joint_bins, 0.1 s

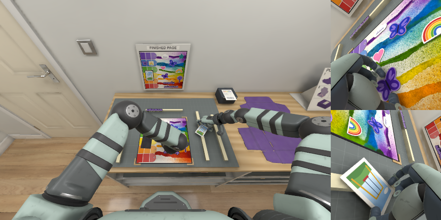R joints 101 48 43 89 16 -13 -94, 531 -246 32, -2 -2 -100, 63 78 -3, 30, tips 13 10 92, 13 68 91, 5 37 53, -8 36 47. L joints 96 -15 51 95 73 26 44, 441 -7 8, 0 -1 -100, -94 -35 1, 21, tips 13 -16 90, 14 -62 90, 5 -38 53, -8 -36 47. Torso joints 773. Base. Head 0 50. Camera 132 -3 682, 64 0 -76, 0 -100 0

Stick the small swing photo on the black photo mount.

128 128 128 128 128 128 128 47 128 128 128 128 128 128 128 128 128 128 128 128 130 131 130 130 127 124 125 73 128 128 128 128 128 128 128 128 128 128 128 128 128 128 128 128 128 128
